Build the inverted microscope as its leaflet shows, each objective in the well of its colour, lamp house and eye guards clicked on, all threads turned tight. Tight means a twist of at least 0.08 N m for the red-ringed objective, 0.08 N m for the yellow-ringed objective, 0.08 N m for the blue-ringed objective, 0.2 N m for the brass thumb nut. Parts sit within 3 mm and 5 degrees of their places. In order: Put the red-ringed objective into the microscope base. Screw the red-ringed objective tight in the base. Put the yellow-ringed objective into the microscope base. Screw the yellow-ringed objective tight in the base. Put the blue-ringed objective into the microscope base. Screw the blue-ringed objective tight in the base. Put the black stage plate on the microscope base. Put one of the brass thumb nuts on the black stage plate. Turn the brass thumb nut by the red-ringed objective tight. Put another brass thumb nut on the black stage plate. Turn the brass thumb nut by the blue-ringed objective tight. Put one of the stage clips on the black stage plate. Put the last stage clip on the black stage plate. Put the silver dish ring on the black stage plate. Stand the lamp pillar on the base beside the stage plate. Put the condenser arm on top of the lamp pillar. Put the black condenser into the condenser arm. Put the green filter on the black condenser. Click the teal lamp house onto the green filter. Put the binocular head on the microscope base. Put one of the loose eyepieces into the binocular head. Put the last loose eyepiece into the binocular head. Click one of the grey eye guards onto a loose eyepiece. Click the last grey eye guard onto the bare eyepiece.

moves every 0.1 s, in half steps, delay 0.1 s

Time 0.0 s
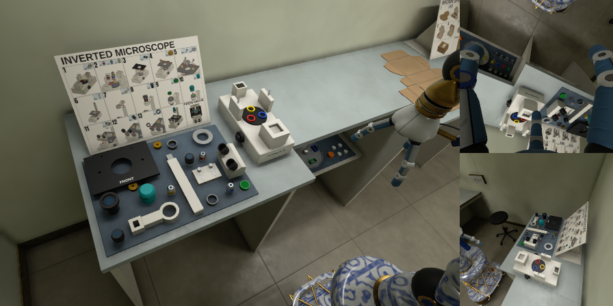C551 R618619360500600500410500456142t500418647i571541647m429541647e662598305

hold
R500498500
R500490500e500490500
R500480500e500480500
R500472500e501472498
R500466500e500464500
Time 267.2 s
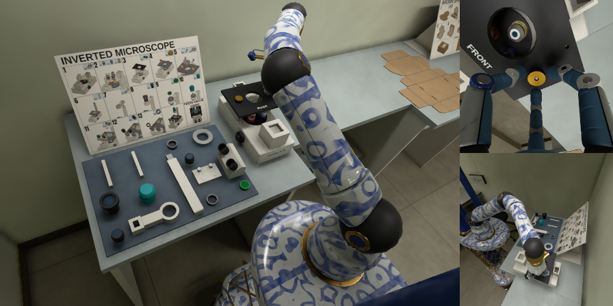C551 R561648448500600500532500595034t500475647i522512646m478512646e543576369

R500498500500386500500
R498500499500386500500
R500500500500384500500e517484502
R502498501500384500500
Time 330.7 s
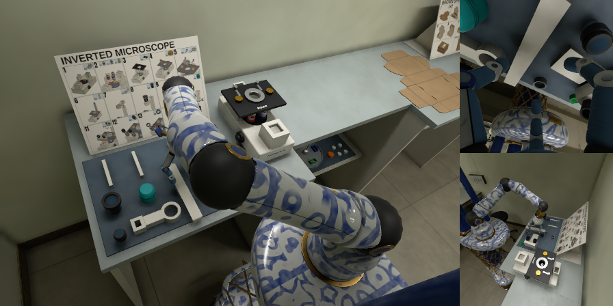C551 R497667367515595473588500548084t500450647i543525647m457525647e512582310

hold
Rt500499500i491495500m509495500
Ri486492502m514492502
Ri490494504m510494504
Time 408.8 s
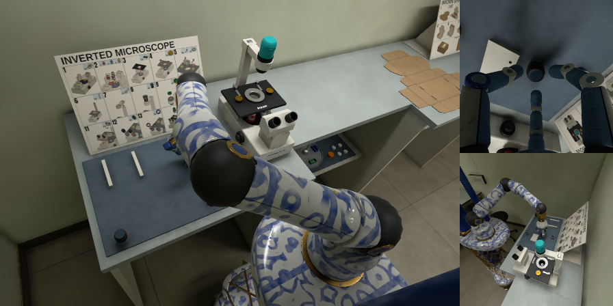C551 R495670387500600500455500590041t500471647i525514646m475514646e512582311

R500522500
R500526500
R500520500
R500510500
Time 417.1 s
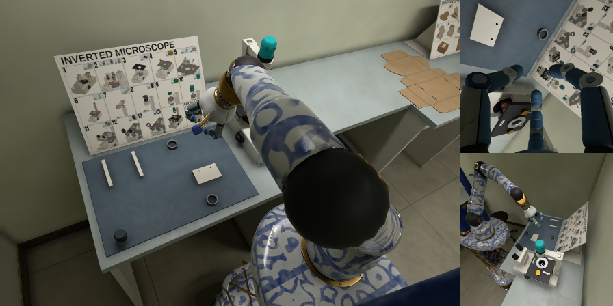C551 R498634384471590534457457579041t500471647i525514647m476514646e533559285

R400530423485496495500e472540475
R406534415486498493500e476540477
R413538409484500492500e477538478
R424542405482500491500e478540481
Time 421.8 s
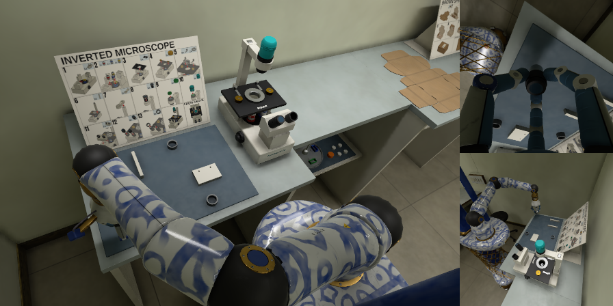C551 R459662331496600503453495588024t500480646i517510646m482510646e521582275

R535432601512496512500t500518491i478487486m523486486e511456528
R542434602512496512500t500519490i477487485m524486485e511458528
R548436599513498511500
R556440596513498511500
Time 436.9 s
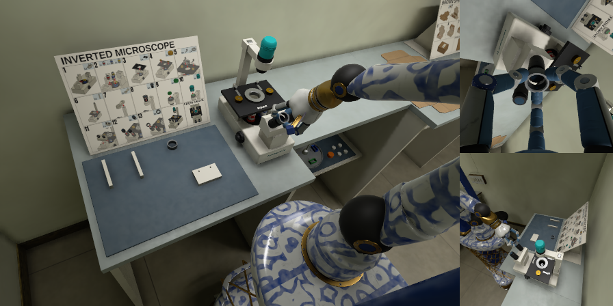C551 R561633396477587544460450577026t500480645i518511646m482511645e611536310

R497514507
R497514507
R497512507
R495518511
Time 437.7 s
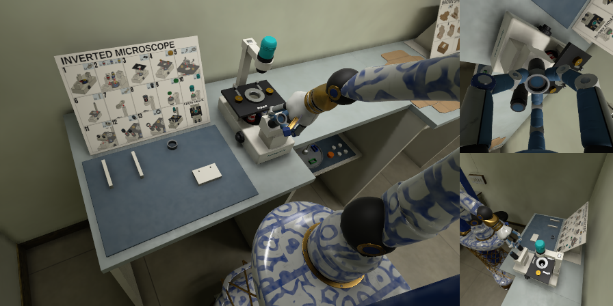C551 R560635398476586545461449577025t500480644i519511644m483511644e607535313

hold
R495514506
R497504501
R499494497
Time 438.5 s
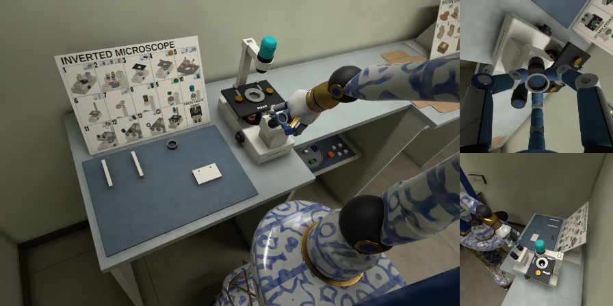C551 R561633397477587544460450577026t500480644i519510645m483512645e612536310

hold
R499502502
R496506503
R496510503
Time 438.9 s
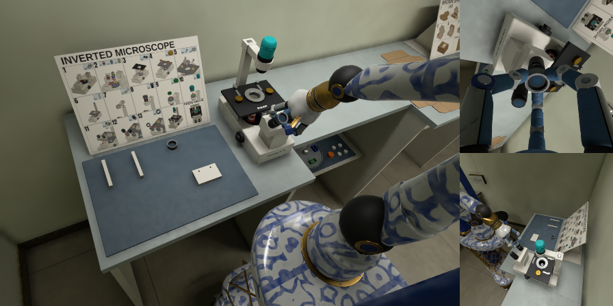C551 R561634397477587544460450577026t500480644i519510645m483512645e611535311

R498508504
R498504504
hold
hold
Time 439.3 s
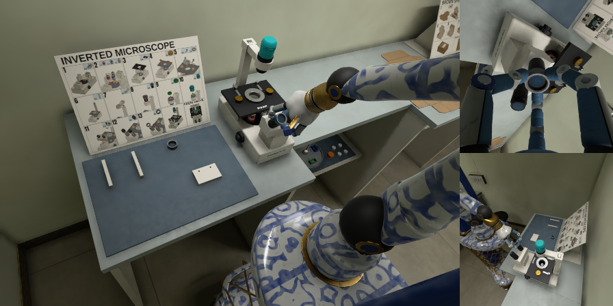C551 R561635397477587544460450577026t500480644i519510645m483512645e609535312

Rt500518491i476487486m523486486
Rt500501500i499500500m501500500
Rt500499500i501500500m499500500
R498502499t500499500i501501500m499501500
Rt500499499i501501500m499501500
Rt500498500i501501500m499501500
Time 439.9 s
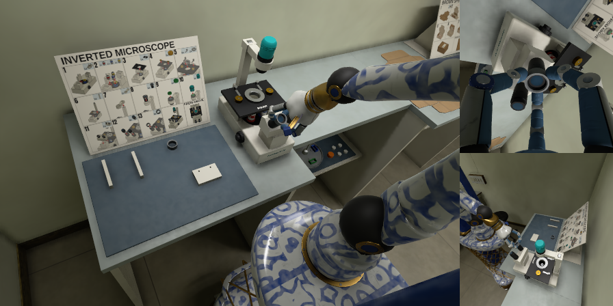C551 R561635397477587544460450577031t500477645i521511645m480513645e610535311

Rt500494500i504503500m495502500
Rt500492502i505503501m493502501
Rt500494501i504503501
Rt500497501
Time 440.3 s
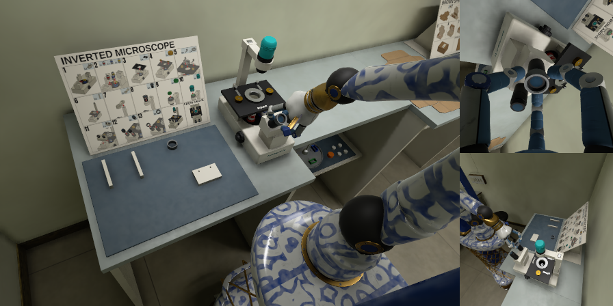C551 R560635397477587544460450577041t500471646i525514646m475515646e609535312

hold
hold
R500498500i501501500
hold
hold
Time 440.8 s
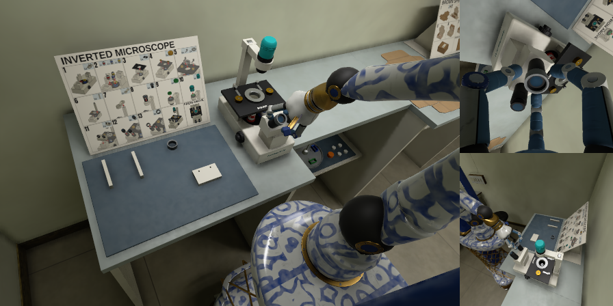C551 R560635397477587544460450577045t500469646i526515646m473516646e609535312

R500498500
R502484496
R506460492
R497434501503502493500
R476414526507502481500
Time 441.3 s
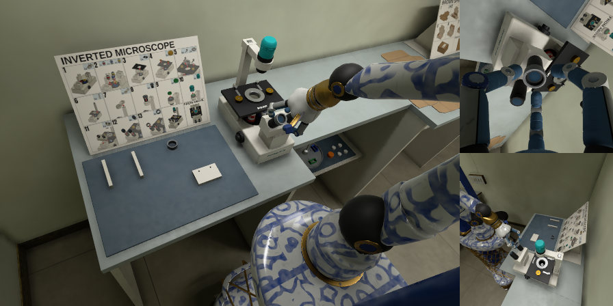C551 R561629396477587545460450577046t500469646i527516646m473515646e614536307

R448414548507502472500
R424426557506500470500
R402452555505498471500
R389484546501498474500
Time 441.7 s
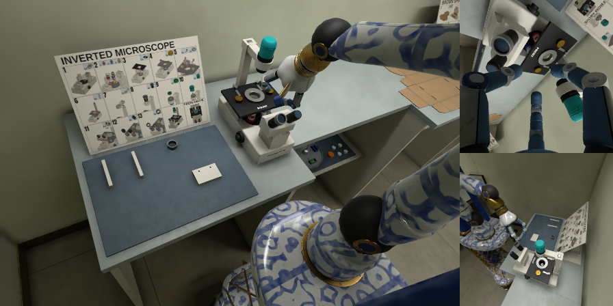C551 R552613405493587548452455575046t500469646i527516646m473515646e601534311

R382516537496496480500
R384540524494496486500
R394560513491496491500
R400574505487496494500
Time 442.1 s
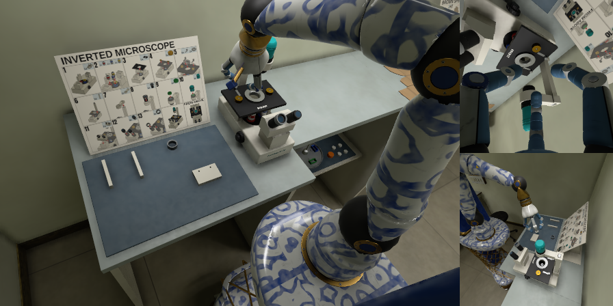C551 R524616414508589545443467576046t500469646i527516646m473516646e564538325

R407582500485498499500
R414588494482500500500e414550536
R419592488480502504500
R421594484479504507500
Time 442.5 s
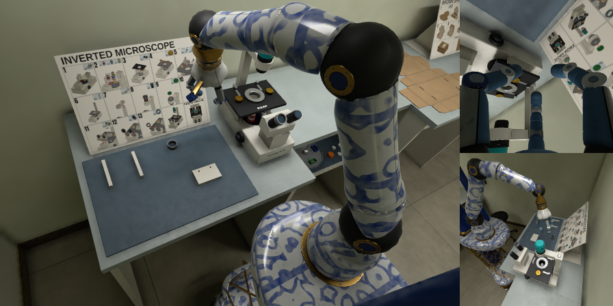C551 R504635413510594533443478579046t500469646i527516646m473516646e545549334

R428598483476506508500
R432600480473508509500
R437596479472512513500
R449590482469516514500
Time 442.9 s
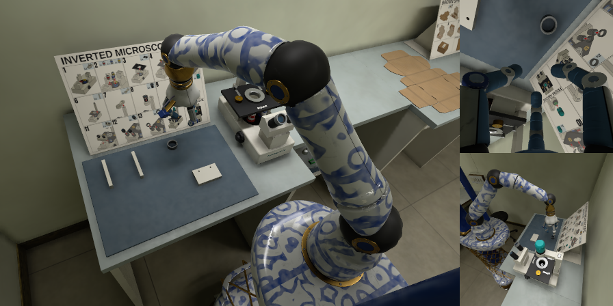C551 R487657408506599514448491585046t500469646i527516646m473516646e533564346

R463576489477512511500
R478560494490506506500
R491538496
R498516499
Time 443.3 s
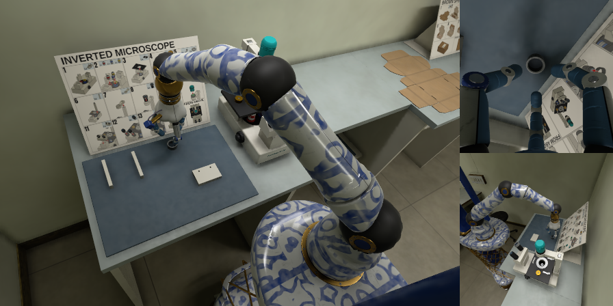C551 R480671405501600500455500589046t500469646i527516646m473516646e530573352

R502504501499500502500
hold
hold
R501508498
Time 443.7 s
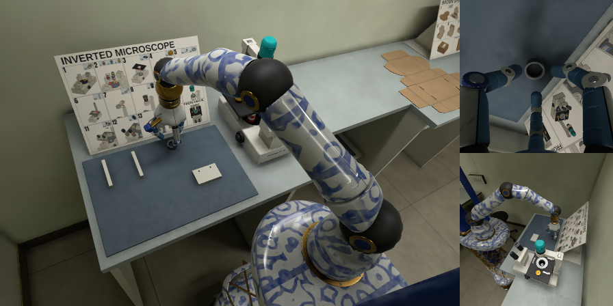C551 R480674405500600500455500589046t500469646i527516646m473516646e530574353

R503516499
R503518499
R504518497502498501500
R503518499
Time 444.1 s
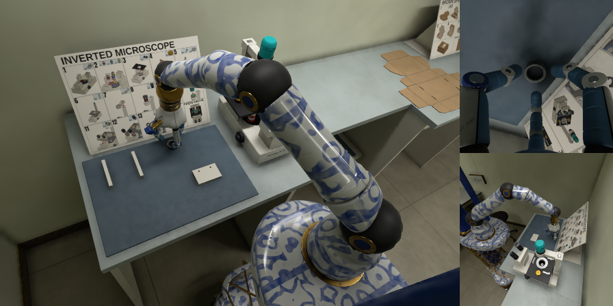C551 R480677405500600500455500589046t500469646i527516646m473516646e529575353

R500516500
R500514500
R500512500
hold
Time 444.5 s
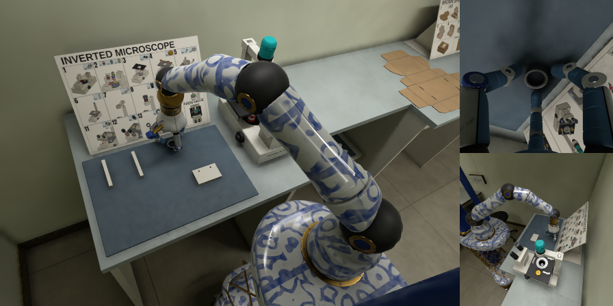C551 R480680405500600501454499589046t500469646i527516646m473516646e528576353

R500502500
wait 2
Rt500502500i498499500m502499500
Rt500507500i494496500m507496500
Rt500511500i490494500m510494500
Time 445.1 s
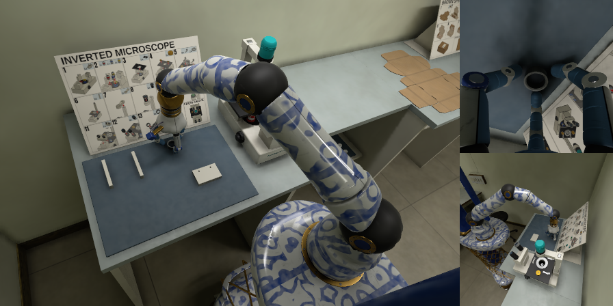C551 R480681405500600501454499589044t500470646i526515646m474515646e528576353

Rt500510500i490494500m510494500
Rt500503499i495497498m505497498
Rt500508496i489493494m512493494
Rt500514493i481489489m519489489
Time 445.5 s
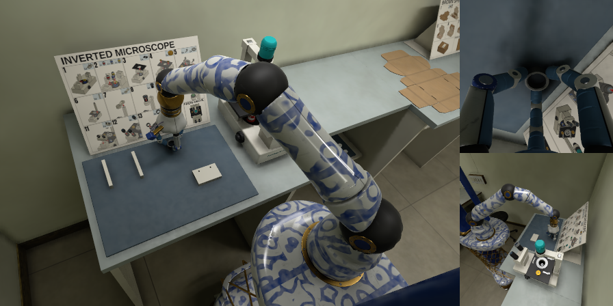C551 R480681405500600501454499589030t500477647i520511647m480511647e528576353

Rt500516493i480489489m520489489
Rt500515493
hold
R500498500
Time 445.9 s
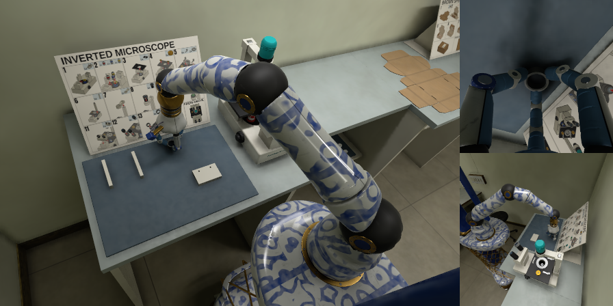C551 R480681405500600501454499589027t500479646i519511646m481511646e528576353

R500494500
R502488501
R507464503
R515438510499500502500
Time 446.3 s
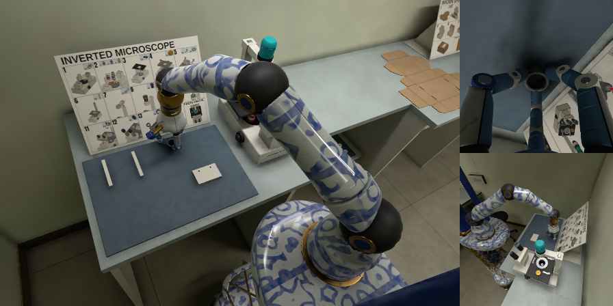C551 R481679405500600501454499589027t500479645i519511646m481511646e530574353

R536416522493504510500
R557402534489508519500
R572398539491508524500
R577402537492506525500
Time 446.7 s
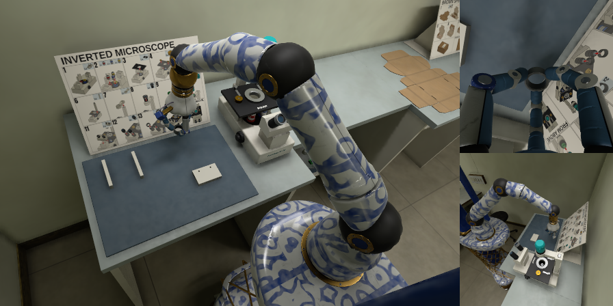C551 R490660410489599496458499591027t500479645i519511646m481511646e544560355

R581404535497506525500
R585406532499506524500
R591408524504504524500
R594412517508504524500
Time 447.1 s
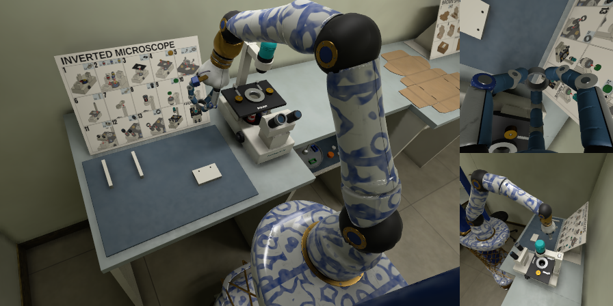C551 R505641417472596496462493592027t500479645i519511646m481511646e559550353

R599416510512504521500
R603424503515504519500m518488489
R608434492520504514500
R613446481525506508500
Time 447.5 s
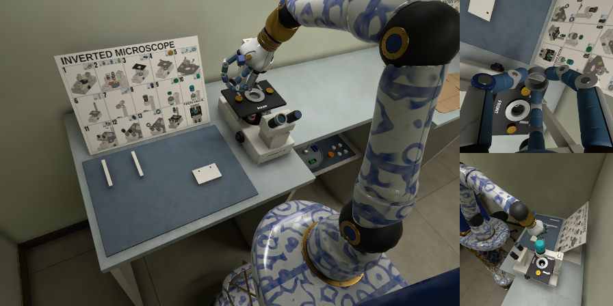C551 R530620419455589508468475592027t500479645i519511646m481511646e580537337

R616466467529506500500
R617488459529508494500
R613512450529508485500
R607534447525510476500
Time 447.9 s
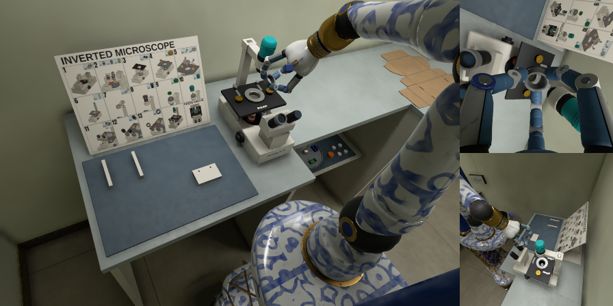C551 R556614412456584531473455585027t500479645i519511646m481510646e590533314

R591550450518512473500
R573558460511510472500
R545556480505506480500
R521548499501504489500
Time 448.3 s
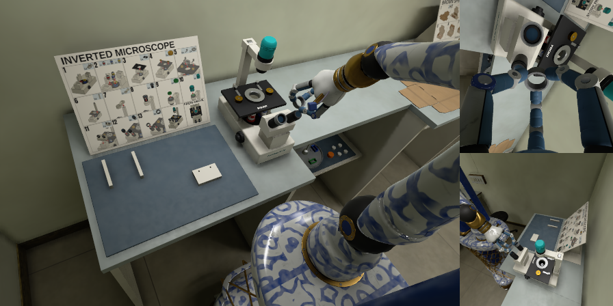C551 R575625402474586544470449581027t500479646i519511646m481510646e593533303

R507530503
hold
hold
hold
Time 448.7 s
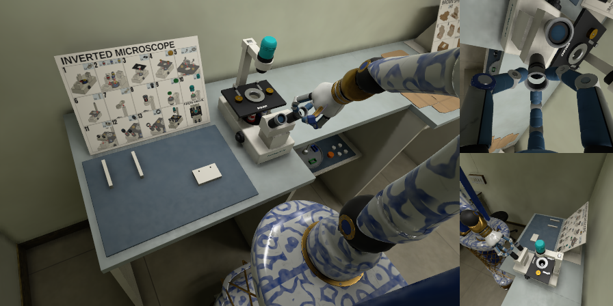C551 R576630402477587544470450581027t500479646i519511646m481510646e592533305

hold
hold
R496502503t500518491i476487486m523486486
R494506504t500529482i465480472m535480472
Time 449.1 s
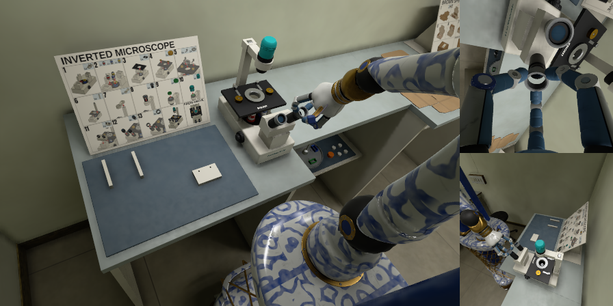C551 R576630402477587544470450581027t500479646i519511646m481510646e592533306

R495510506t500533478i461478466m539477466
R497512507m539477465
R497514507i461478466
R497514505i461477466
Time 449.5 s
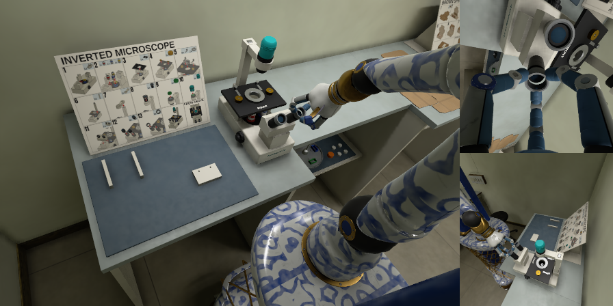C551 R575633404477587544470450581026t500480645i518511645m482510645e592533309

R497512507
R497512507
R495516506
R493520510
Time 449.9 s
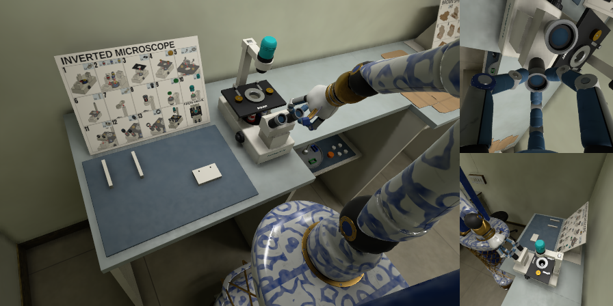C551 R575635404477586545470450581025t500480644i518511645m482511645e591532311

R492524512
R490528515
hold
hold
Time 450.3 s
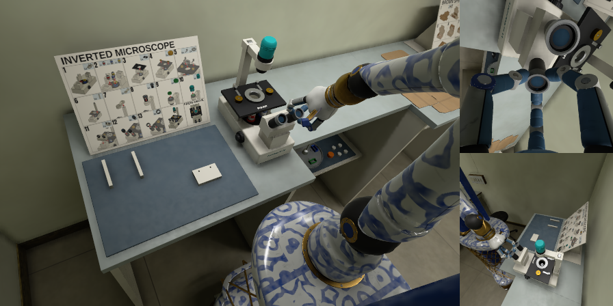C551 R575635405477586545470449581025t500481643i518512644m482511644e591532313

R494514508
R496504503
R499494497
R501486494
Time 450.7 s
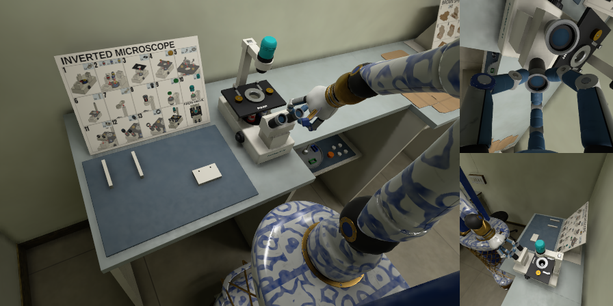C551 R575635405477586545470450581025t500480644i518511644m482511644e591533311

R501488494
R502494496
hold
hold
